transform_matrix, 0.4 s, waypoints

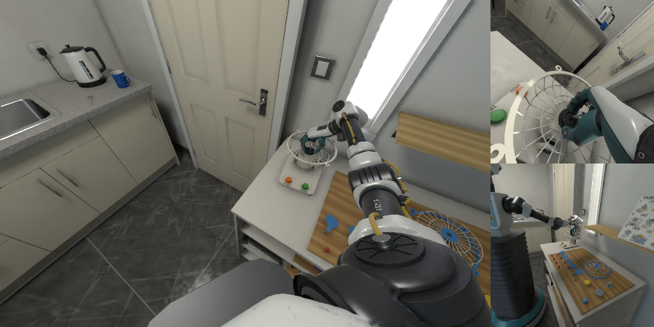R 473 -579 139, 0 0 -100, 81 58 0, 35, tips 16 22 124, 24 71 126, 6 73 125, -10 40 65, -22 39 59. Base. Head -26 47. Camera 71 -41 705, 60 -30 -74, -44 -90 0
matrix: -0.584 0.812 0.002 0.473 0.812 0.584 -0.003 -0.579 -0.004 -0.001 -1.000 0.139; gripper: 0.035; thumb: 0.016 0.022 0.124; index: 0.024 0.071 0.126; middle: 0.006 0.073 0.125; ring: -0.010 0.040 0.065; little: -0.022 0.039 0.059
base: 0.000 0.000 0.000
head: -0.455 0.822

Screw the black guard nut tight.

matrix: -0.481 0.877 -0.002 0.473 0.877 0.481 -0.006 -0.579 -0.004 -0.005 -1.000 0.137; gripper: 0.020; thumb: 0.016 0.035 0.121; index: 0.023 0.062 0.124; middle: 0.006 0.066 0.123; ring: -0.010 0.040 0.061; little: -0.020 0.040 0.055
